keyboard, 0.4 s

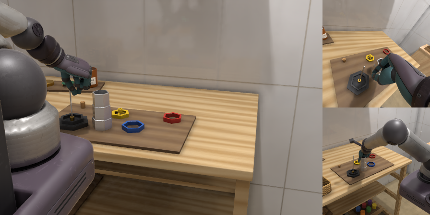R -235 342 1033, -8 95 32, 90 -7 42, 0, tips 15 39 124, 17 51 125, 6 44 68, -10 42 60, -22 40 54. Camera 469, 0 35 94, 100 -1 0

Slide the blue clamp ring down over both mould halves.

> d41 r10 w2 k4 q2 l1 middle 0 0 -1
